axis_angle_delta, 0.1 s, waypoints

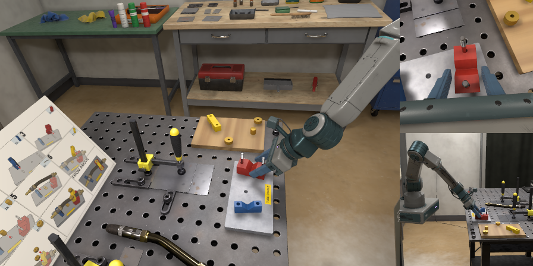R 537 -62 43, 66 4 -75, 7 -100 0, 52. Base. Camera 391 491 626, 40 -67 -62, -89 -46 -8

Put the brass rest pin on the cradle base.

position: -1.1 -0.9 5.9; rotation: 0.53 0.43 0.73 0.5
base: 0.0 0.0 0.0
